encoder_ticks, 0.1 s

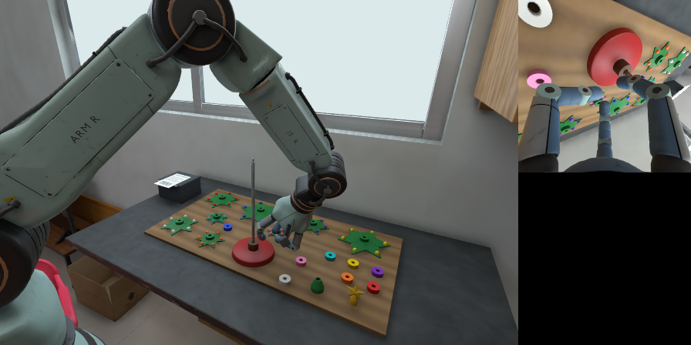R joints 26 34 100 41 58 -137, 462 -90 70, 7 53 -84, 11 84 54, 30, tips 0 -12 132, 24 14 147, -25 15 147. Torso joints 278. Base. Camera -35 -435 482, 73 58 -36, 62 -78 0
2340,2439,3188,2516,2705,492,30,0,-12,132,24,14,147,-25,15,147,278,0,0,2048

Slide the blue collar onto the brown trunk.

2300,2486,3079,2462,2773,499,30,0,-12,132,25,14,147,-24,15,147,278,0,0,2048
